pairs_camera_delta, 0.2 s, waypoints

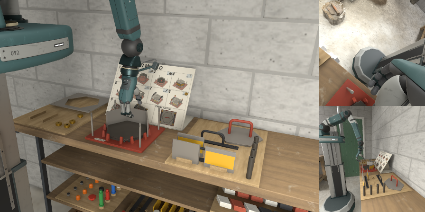R -96 16 1036, 16 68 72, -42 70 -57, 51, tips 15 1 125, 19 72 123, 5 62 122. Base. Camera 553, 3 -94 -35

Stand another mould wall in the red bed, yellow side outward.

position x=-1 y=+0 z=+1 thumb thumb_x=+0 thumb_y=+0 thumb_z=+0 middle middle_x=+0 middle_y=+0 middle_z=+0 | base forward=+33 left=+1 turn_left=+3.7
